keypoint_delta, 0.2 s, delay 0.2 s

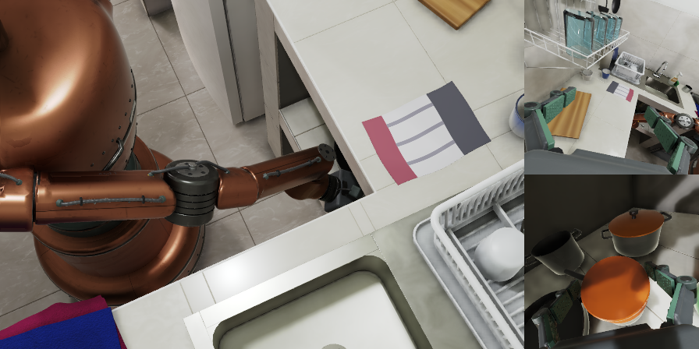R 243 1555 528, 84 53 -12, -14 0 -99, 131. L 95 854 977, 55 47 -69, -78 -3 -63, 138. Camera 2113, -5 93 37, 100 5 0

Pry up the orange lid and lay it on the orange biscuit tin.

R500501500498503508496503494 L503501500499500499499500499
